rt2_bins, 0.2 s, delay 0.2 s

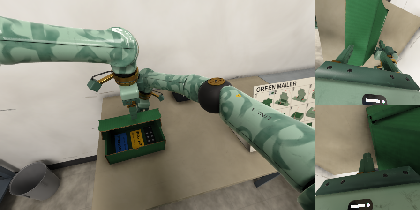R 610 -29 78, 0 31 -95, -100 -1 0, 0. L 488 -11 255, 15 0 -99, 99 4 15, 79. Base. Camera 143 -20 569, 71 -17 -68, -24 -97 0

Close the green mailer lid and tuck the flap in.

0 122 130 128 128 128 132 255 122 128 117 129 118 128 71 128 128 128
